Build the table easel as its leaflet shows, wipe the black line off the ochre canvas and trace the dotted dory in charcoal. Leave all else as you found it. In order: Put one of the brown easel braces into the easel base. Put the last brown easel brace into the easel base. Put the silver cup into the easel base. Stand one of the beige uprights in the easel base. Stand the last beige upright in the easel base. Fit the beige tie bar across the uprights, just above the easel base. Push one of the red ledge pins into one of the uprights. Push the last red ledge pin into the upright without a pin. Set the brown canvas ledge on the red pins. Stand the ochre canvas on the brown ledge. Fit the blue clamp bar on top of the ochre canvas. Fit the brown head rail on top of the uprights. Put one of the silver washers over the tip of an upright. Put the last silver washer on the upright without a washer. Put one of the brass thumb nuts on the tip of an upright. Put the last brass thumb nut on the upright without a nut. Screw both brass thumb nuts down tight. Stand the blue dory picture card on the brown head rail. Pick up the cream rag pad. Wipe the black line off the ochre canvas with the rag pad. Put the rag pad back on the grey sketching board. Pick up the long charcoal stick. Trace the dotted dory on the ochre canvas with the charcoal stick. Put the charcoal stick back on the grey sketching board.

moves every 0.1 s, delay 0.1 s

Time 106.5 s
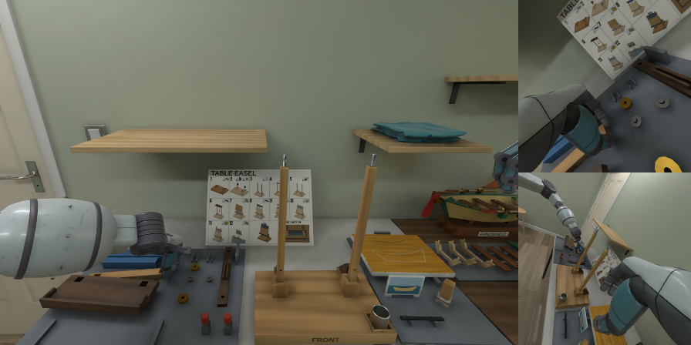C520 R628547351483598512419479556054t521521653i534595655m509596655e671550235 L431640402484599501501501400019t521461653i530426653m505418655e367542297 E500520

L521499499
L519500499t500494499m501506498
L512500500t499498500i500501500m500502500
L504500500t499501500i500499500m500499500
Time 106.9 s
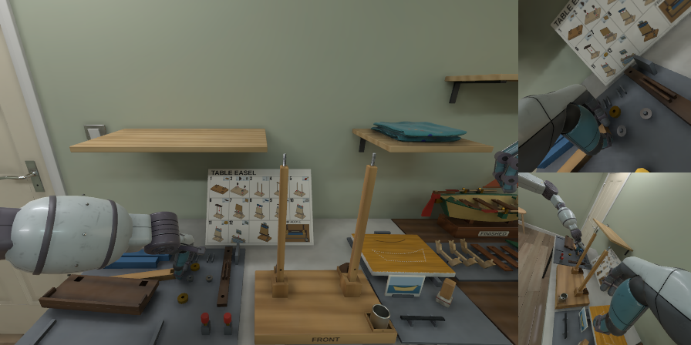C520 R628546351483598512419479556054t521521653i534595655m509596655e671550235 L440639402484599501501501400018t523460653i530425653m505418655e371542301 E500520

Lt499501500
Lt499501500i500498500m500499500
Lt499501500i500498500m500499500
Lt499504499i500496500m500497499
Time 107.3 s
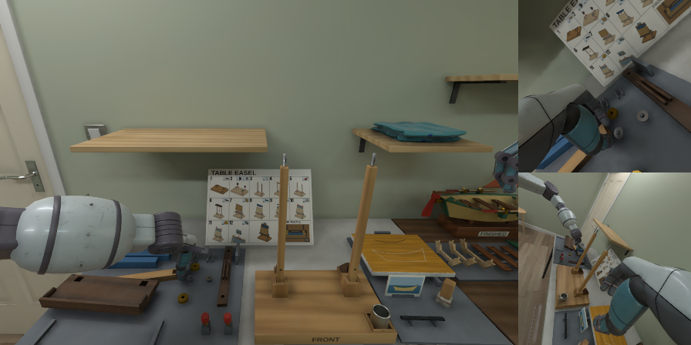C520 R628546351483598512419479556054t521521653i534595655m509596655e671550235 L440639401484599501501501400022t522462653i530424654m505416655e371542301 E500520

Lt500506499i500494500m500495499
Lt500506500i500493501m501497500
Lm501500500
Li500497501
